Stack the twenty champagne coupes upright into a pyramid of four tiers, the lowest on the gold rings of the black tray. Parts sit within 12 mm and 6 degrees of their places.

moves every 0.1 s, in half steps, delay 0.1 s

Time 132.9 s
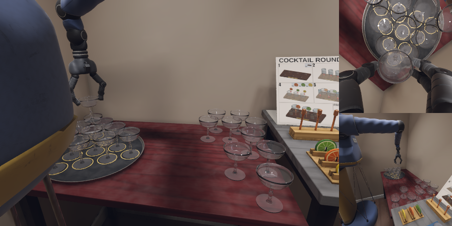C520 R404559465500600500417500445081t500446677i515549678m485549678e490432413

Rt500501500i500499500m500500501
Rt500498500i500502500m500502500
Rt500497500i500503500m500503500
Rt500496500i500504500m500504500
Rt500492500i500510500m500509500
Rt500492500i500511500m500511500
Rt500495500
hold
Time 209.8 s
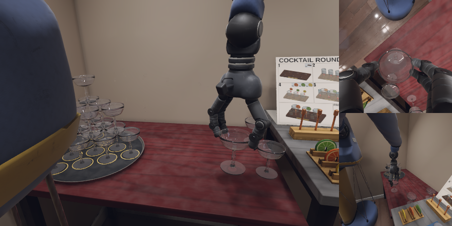C520 R538562373501600500439500579080t500447676i515550678m485549678e618438313

R402460536498492502500e455474601
R402460538500492500500e451476600
R402462538500492500500e447476596
R402462538500492502500e444474589
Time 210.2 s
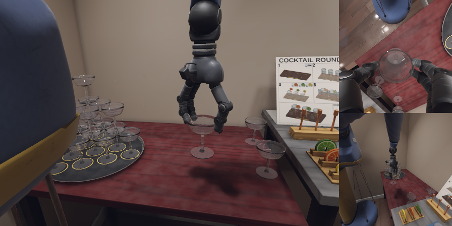C520 R517554381501600500435501576080t500447676i515550678m485549678e607432339

R402462538500492502500e439470585
R402462536500492500500e431468586
R402460538500492500500e426458581
R402460538500492502500e419454574
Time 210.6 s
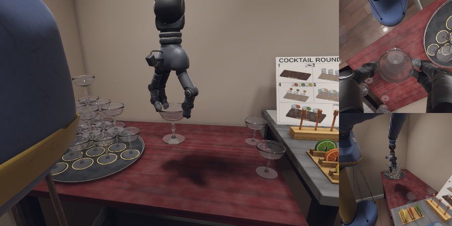C520 R496546390501600500430501572080t500447676i515550678m485549678e591424361

R400460538500492502500e414432566
R402462536500492502500e411438561
R402460536502492500500e417458556
R404462537502492500500e422476551
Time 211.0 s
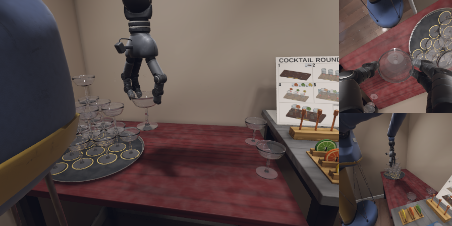C520 R475539399500600499426501567080t500447676i515550678m485549678e570410378

R404464537500492500500e422480547
R402460538500492502500e421476541
R400462536500492502500e421480539
R400460536500492502500e420480535
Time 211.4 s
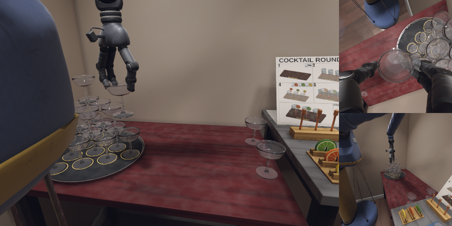C520 R454531407501600500422501563080t500447676i515550678m485549678e551404389

R402462538500492500500
R402462538502492500500
R402464536502494502500e417486526
R400466536502494502500e414488524
